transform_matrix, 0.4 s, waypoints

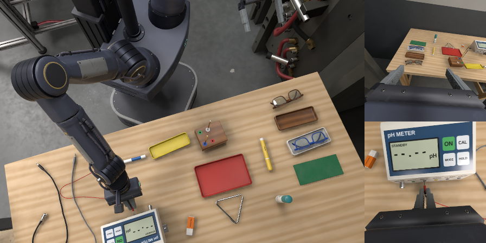R 241 -628 31, 31 -39 -87, -78 -63 0, 5. L 446 76 240, 56 -68 -47, -76 -64 2, 110. Camera 396 -542 1022, -10 25 -96, 93 36 0
right matrix: 0.547 -0.777 0.312 0.241 -0.674 -0.630 -0.387 -0.628 0.497 0.001 -0.868 0.031; gripper: 0.005
left matrix: 0.318 -0.765 0.560 0.446 -0.348 -0.644 -0.681 0.076 0.882 0.021 -0.471 0.240; gripper: 0.110

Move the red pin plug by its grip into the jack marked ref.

right matrix: 0.546 -0.777 0.312 0.247 -0.674 -0.629 -0.387 -0.635 0.497 0.001 -0.868 0.031; gripper: 0.000
left matrix: 0.318 -0.765 0.561 0.446 -0.348 -0.644 -0.681 0.076 0.882 0.021 -0.470 0.240
